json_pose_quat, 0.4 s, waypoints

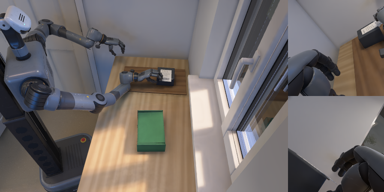R 755 -28 910, 77 -35 -54, 49 -22 84, 42, tips 17 18 123, 26 76 124, 6 75 124, -15 76 121. L 568 258 974, 26 -3 -97, -96 9 -26, 42, tips 17 -18 123, 26 -76 125, 6 -76 124, -15 -77 121. Base. Camera 303 -980 1896, 23 63 -74, 94 -35 0
{"right": {"position": [0.755, -0.028, 0.910], "rotation": [0.405, 0.736, 0.477, 0.257], "gripper": 0.042, "thumb": [0.017, 0.018, 0.123], "index": [0.026, 0.076, 0.124], "middle": [0.006, 0.075, 0.124], "ring": [-0.015, 0.076, 0.121]}, "left": {"position": [0.568, 0.258, 0.974], "rotation": [0.086, -0.669, 0.732, -0.099], "gripper": 0.042, "thumb": [0.017, -0.018, 0.123], "index": [0.026, -0.076, 0.125], "middle": [0.006, -0.076, 0.124], "ring": [-0.015, -0.077, 0.121]}, "base": [0.000, 0.000, 0.000]}

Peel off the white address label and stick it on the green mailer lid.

{"right": {"position": [0.775, -0.037, 0.909], "rotation": [0.404, 0.737, 0.477, 0.257]}, "left": {"thumb": [0.017, -0.017, 0.123], "index": [0.027, -0.076, 0.125], "ring": [-0.016, -0.077, 0.121]}}
